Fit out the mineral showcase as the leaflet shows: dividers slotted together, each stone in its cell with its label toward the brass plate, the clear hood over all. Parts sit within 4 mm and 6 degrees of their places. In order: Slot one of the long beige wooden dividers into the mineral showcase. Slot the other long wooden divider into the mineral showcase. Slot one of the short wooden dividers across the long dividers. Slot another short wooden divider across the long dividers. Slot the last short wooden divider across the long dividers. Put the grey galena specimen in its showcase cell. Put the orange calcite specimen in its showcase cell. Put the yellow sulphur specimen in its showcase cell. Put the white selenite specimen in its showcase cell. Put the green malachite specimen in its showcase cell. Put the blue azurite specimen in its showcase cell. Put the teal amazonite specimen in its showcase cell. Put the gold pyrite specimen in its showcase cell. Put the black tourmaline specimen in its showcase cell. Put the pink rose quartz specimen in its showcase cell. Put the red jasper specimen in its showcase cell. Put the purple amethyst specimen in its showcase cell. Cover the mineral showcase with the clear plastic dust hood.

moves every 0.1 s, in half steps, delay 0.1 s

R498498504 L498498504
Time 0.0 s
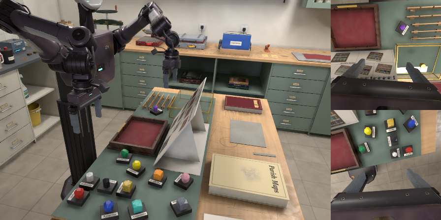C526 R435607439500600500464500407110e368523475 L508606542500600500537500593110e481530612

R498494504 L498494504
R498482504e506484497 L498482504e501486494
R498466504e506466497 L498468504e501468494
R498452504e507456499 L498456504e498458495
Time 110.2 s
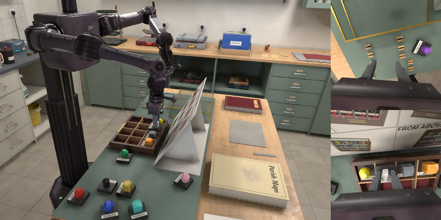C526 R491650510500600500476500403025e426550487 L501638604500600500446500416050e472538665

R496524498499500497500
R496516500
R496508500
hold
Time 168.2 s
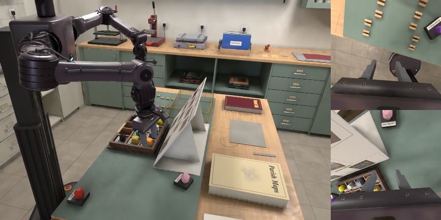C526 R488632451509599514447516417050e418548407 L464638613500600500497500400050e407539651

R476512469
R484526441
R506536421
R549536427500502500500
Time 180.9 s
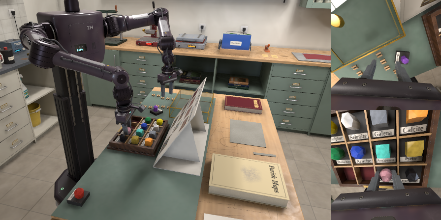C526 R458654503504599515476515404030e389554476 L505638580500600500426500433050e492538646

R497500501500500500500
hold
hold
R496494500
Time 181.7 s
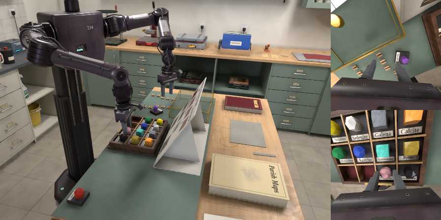C526 R458649502504599515476515404036e388552475 L505638579500600500426500433050e492538646

R475432429494502494500e452458479
R464470399494502494500e448476479
R461496383494500494500e449490481
R460512381494500494500
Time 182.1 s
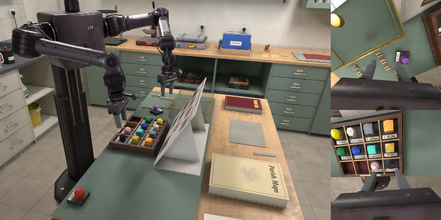C526 R453635487509599511476512404050e377543470 L504638580500600500426500432050e492538646

R462516381494500494500
R461516383492502493500
R458516384491502495500
R460514385491500495500e484504496
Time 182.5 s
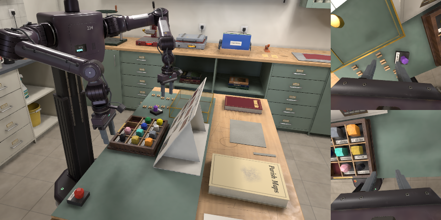C526 R445639460513599506476509403050e366545467 L505638579500600500426500433050e492539646

R461514383492500493500e494504499
R461516383492502493500e498514499
R462516386492502493500e505516498
R464514390492500493500
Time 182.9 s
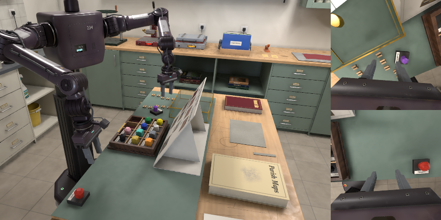C526 R437643433517599500476505403050e362546466 L504638579500600500426500433050e492539646

R467510405494500494500
R473510424494502494500
R481506447
R486502467496500498500
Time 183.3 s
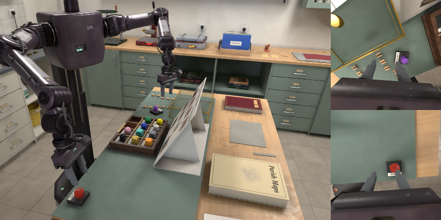C526 R430646411521598496476502403050e365550466 L504638579500600500426500433050e492538646

R494498485
hold
hold
hold
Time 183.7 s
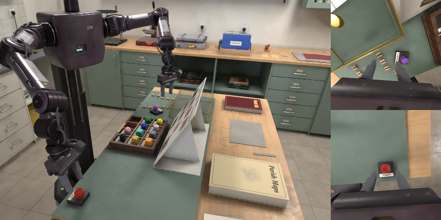C526 R428646406522597495476501403050e367552467 L504638579500600500426500433050e492538646

hold
R499498506
hold
hold
hold
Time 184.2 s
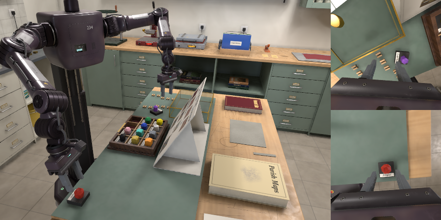C526 R428646407522597495476500403050e367552466 L504638579500600500426500433050e492538646

R501516503
R504536502499500502500
R508544502
R508538502
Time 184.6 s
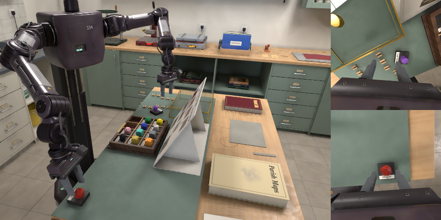C526 R429652406521598495476500403050e370555467 L504638579500600500426500433050e492538646

R504526502
R501514503
hold
hold
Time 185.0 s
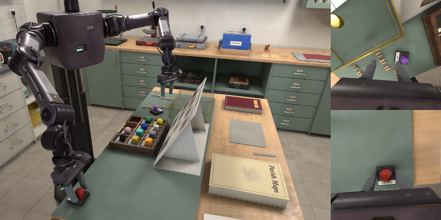C526 R431657406521598495476500403050e375560469 L504638579500600500426500433050e492538646

R498498504498500499460
R498498504498500499460
R497498505500500500460
R495496504500500500460
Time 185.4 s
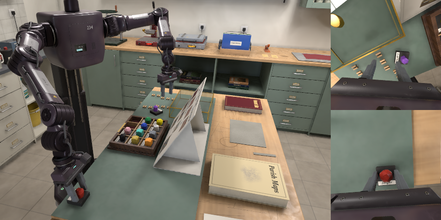C526 R431658406522597494476499403036e374560469 L504638579500600500426500433050e492538646

R497498505500500500468
hold
hold
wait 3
R497476505
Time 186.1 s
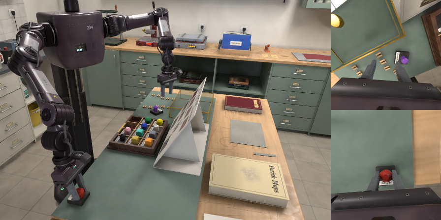C526 R431657406521598494476499403031e374560469 L504638579500600500426500433050e492538646

R497458514
R493456546
R491460579
R493466601
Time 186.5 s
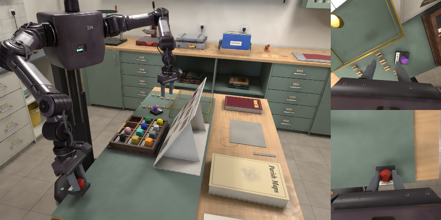C526 R430650413521597494475499403031e367554466 L505638579500600500426500433050e492538646

R496482616
R500492621
R503492620
R503492620
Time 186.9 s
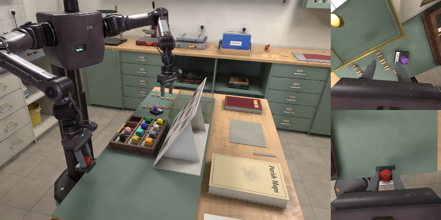C526 R430646438522597493475499403031e350550464 L504638579500600500426500432050e492538646

R503492620e493496501 Le501498494
R505492621502498501500e509492500
R508492620
R513490619
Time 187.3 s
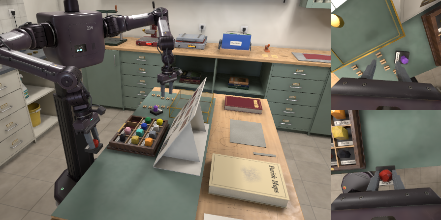C526 R431645464522597494476499403031e347549464 L504638579500600500426500433050e492538646

R517490619
R521490616
R528490616e576500507
R535490612e591498513
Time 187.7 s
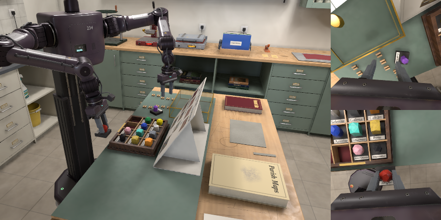C526 R435643490521597494476500403031e355550465 L504638579500600500426500433050e492538646

R540488611e602498521
R549488606e607492533
R560486599e612488545
R570486588e609496555
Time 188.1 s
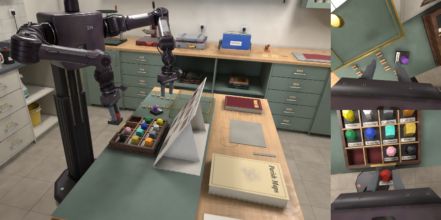C526 R446640515521598494476500403031e377549470 L504638579500600500426500433050e492538646

R578488579e596502559
R571500562e577508555
R558514545501498498500e560512549
R532524524e534518530 Le502502492
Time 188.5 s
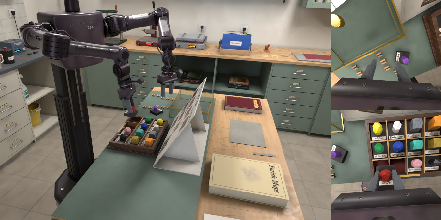C526 R463640531521598495476500403031e398548482 L505638580500600500426500433050e492538646

R511524508e514528512 Le502498492
R500518500e501528503
Re502512501 Le502504496
hold
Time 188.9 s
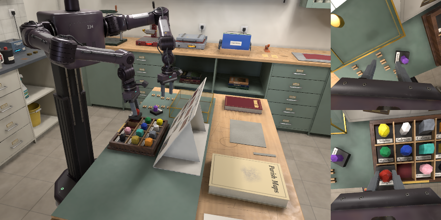C526 R466645533522598495477500403031e402553486 L505638579500600500426500433050e492537646

hold
hold
hold
hold
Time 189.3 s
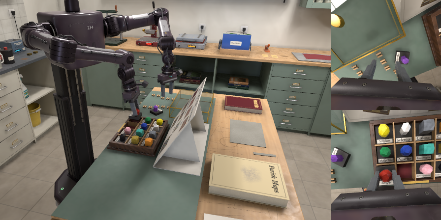C526 R466645533522598495477500403031e402553486 L505638580500600500426500433050e492538646

R496500495
hold
R496498498
hold
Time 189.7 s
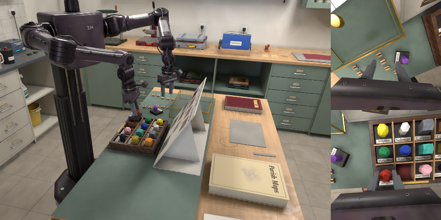C526 R466645532522598495477500403031e402553486 L505638579500600500426500433050e492538646

hold
R497506501
R497516501
R497524501
R496526500
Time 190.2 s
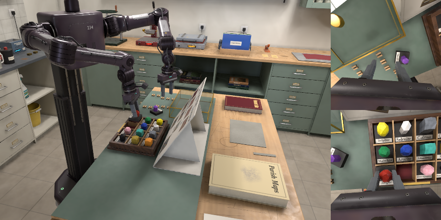C526 R466648532522597495477500403031e402554486 L505638580500600500426500433050e492538646

R496526500
R497524501
R496518500
R497508501
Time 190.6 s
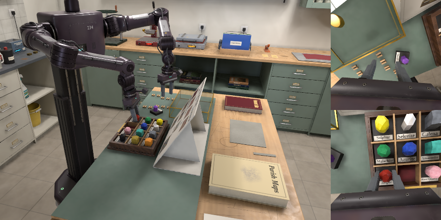C526 R466654533521598495477500403031e403558487 L505638579500600500426500433050e492538646

R497502501
hold
R497500501500500500500
hold
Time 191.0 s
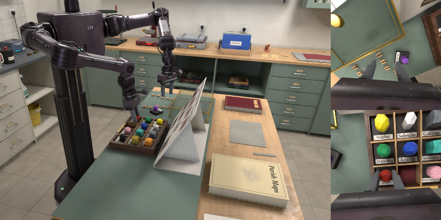C526 R466654533522598495477500403031e403559487 L505638579500600500426500433050e492538646

R497500501500500500510
R497500501500500500505
hold
hold
R496496500 L494498499
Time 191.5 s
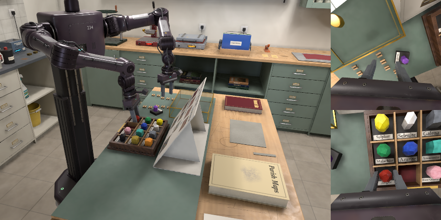C526 R466654532521598494477499403037e403559487 L505638579500600500426500433050e492538646

R493476501 L486502492
R487452500 L474508486
R473422495501500503500e487454482 L457514474
R460404485502500505500e478444477 L445520468
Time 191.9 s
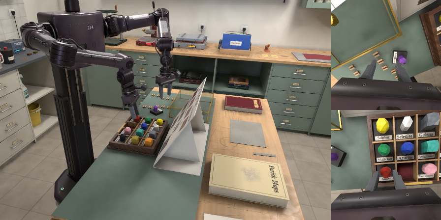C526 R464647533521598495477500403036e402556486 L501640577500600500426500432050e492539644

R443416453501500507500e452440463 L445520468
R427444421502500508500e427442451 L454516472
R420466404503500511500e407462445 L467512482500498500500
R421476398502500508500e400478450 L480504487
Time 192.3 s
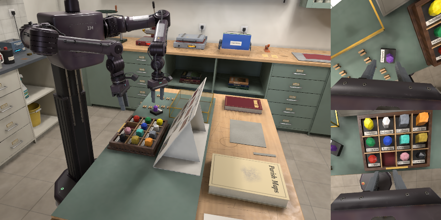C526 R451631520516599496477500403036e391543477 L490644571500600500426500432050e494541637

R419484397501500510500e400472462 L489504496
R421482398501500510500e401466473
R422482401502500508500e405476482
R422482401501500510500e410476490
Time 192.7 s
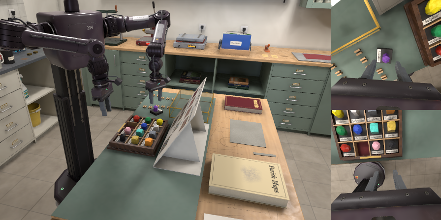C526 R434627497510600498477500403036e367537468 L489645569500600500427500432050e494541635

R423482399501500510500e418484496 L497498501
R425486403502502508500e428500499
R434498416501502507500e445510500
R448508433499500506500e463510501
